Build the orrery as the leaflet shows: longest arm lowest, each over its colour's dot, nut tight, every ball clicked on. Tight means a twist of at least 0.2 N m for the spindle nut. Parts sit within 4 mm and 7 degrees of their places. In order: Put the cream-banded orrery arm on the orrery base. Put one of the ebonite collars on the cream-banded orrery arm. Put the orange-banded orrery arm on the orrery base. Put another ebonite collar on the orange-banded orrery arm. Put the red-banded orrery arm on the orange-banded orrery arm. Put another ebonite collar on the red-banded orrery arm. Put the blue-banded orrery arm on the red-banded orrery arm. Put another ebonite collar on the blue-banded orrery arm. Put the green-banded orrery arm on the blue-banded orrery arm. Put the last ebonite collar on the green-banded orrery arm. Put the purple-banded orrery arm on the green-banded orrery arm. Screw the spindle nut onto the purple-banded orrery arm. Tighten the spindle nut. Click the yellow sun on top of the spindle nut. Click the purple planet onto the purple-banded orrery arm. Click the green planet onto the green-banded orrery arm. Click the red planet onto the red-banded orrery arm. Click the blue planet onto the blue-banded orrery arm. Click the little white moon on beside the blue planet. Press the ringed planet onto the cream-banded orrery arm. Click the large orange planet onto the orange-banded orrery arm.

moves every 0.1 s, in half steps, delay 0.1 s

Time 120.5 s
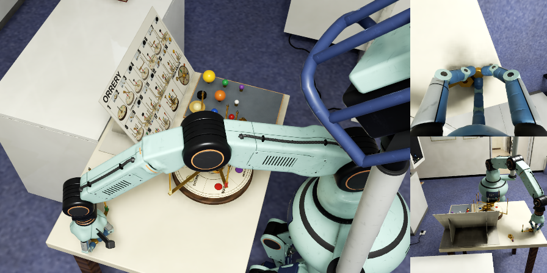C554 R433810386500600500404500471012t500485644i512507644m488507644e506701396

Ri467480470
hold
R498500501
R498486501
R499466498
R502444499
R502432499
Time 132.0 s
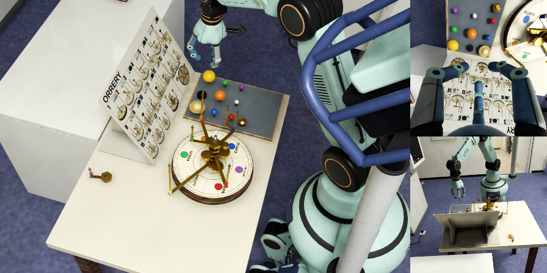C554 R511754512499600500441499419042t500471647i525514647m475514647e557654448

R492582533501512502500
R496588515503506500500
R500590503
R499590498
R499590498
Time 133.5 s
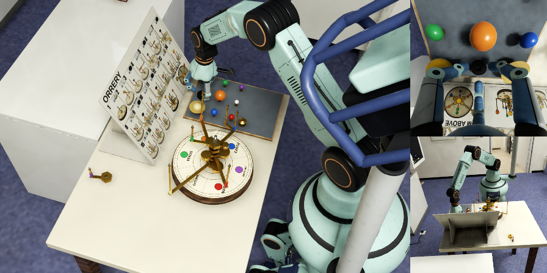C554 R509804520499600500433500426042t500471647i525514647m475514647e545681467

R500518500
R500514500
R500510500
R500506500
hold
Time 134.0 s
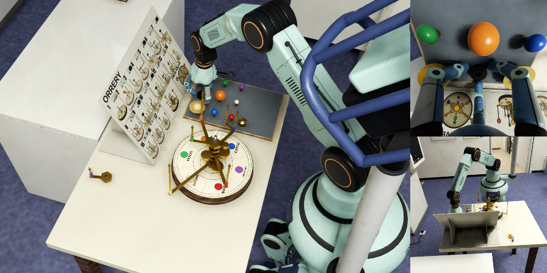C554 R509807520500600500433500426041t500471647i525514647m475514647e544684468

Rt500506500i495497500m505497500
Rt500502500i498499500m502499500
Rt500504499i493496498m507496498
Rt500508497i489494496m511494496
Rt500509497i488494495m511493495
Rm509495496
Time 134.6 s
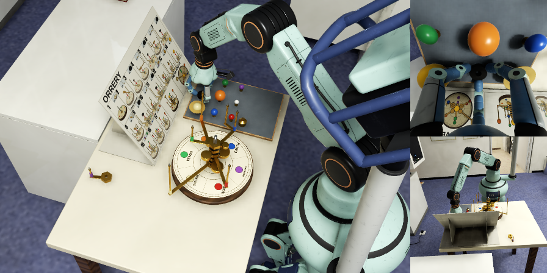C554 R509807520500600500433500426030t500476646i520511646m481511646e544684468

hold
hold
R500484500
R500466500
R500448500
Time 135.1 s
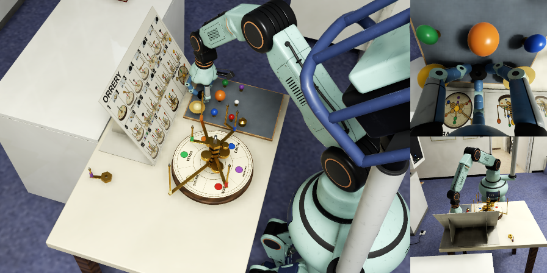C554 R509806520500600500433500426029t500477646i519511645m481511645e544683468

R500434500
R500430500
R500430500i492494497
R500430500
R500428500
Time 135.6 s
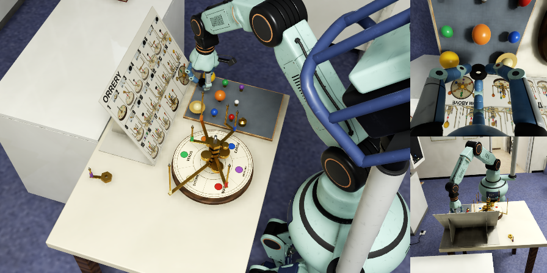C554 R509789520500600500433500426029t500477646i519511645m481511645e547673463

R500430500
R499428498
R500430493
R501430487500502500500
R503434470500504500500
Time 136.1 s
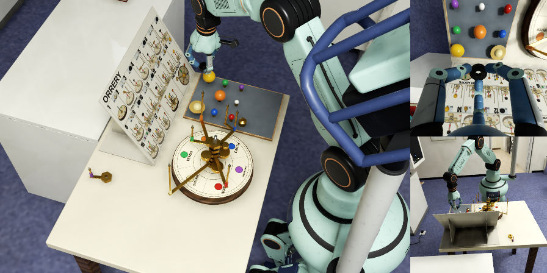C554 R509770519500600500433500426029t500477646i520511646m481511645e552664457

R505438452498506501500
R508448428497510500500
R509460410499514498500
R511472399500514500500
R513480390499514498500
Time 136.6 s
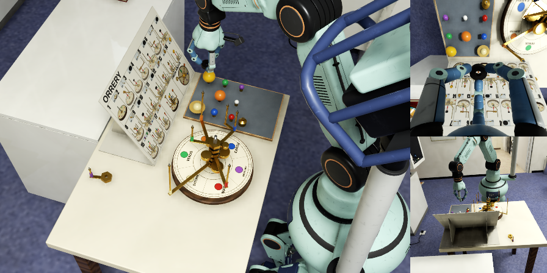C554 R510755504500600500427500432029t500477646i520511646m481511645e558651443

R513484390499516498500
R512486393497516500500
R513486390497514500500
R511486391497514500500
R511492391499516498500
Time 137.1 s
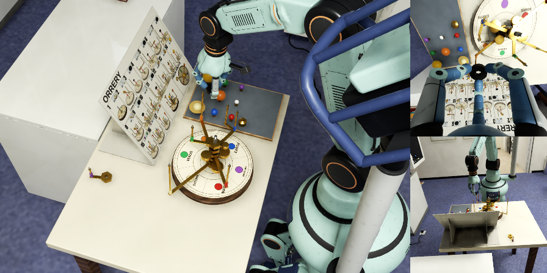C554 R514750475500600501418500442029t500477646i520511646m481511645e568640424

R512504396499514498500
R509532413497512500500
R507556434497510500500i491495496m508495497
R503562463
R502552486498502501500
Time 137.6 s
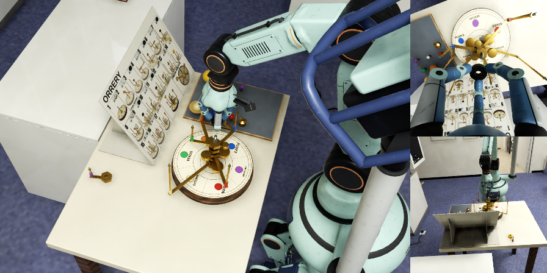C554 R517755450500600501412500453029t500477646i520511646m481511645e574637415

R500530497
hold
hold
R500500500
hold
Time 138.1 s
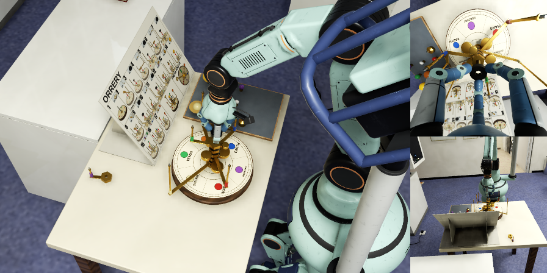C554 R517762448500600500411500454029t500477646i519511646m481511646e571638417

R498504501
R498506501
R498508501
R500508500
R500508500
R500510500
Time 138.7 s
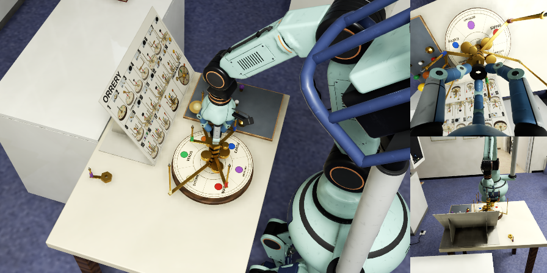C554 R516764448500600500411500454029t500477646i519511646m481511646e569638417

R500510500
R500510500
R500512500
R500512500
R500510500
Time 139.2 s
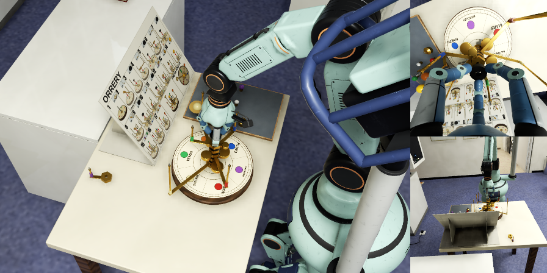C554 R516767448500600500411500454029t500477646i519511646m481511646e567639419

R501510502
R503512500502500499500
R500510500
R499506498
hold
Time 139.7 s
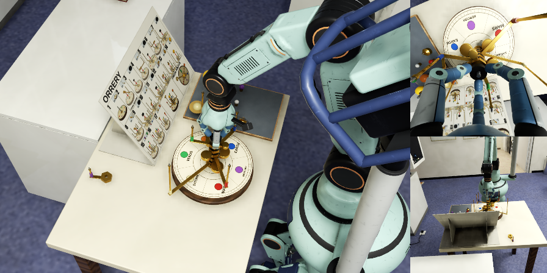C554 R517770448500600501411500454029t500477646i519511646m481511646e565640420

hold
hold
R500506500
R500512500
R500514500
R500514500t500505498i493495497m507497497
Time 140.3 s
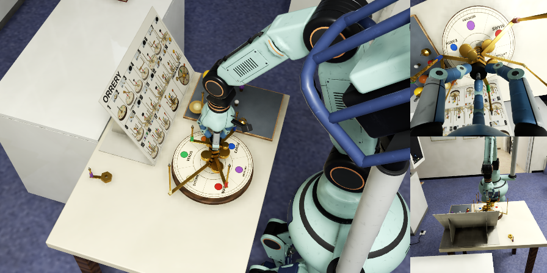C554 R517771448500600501411500454029t500477646i519511646m481511646e564641420

R500510500t500502499i498498499m502499499
Rt500499500i501501500m499500500
R500502500t500497500i503502500m497501500
hold
hold
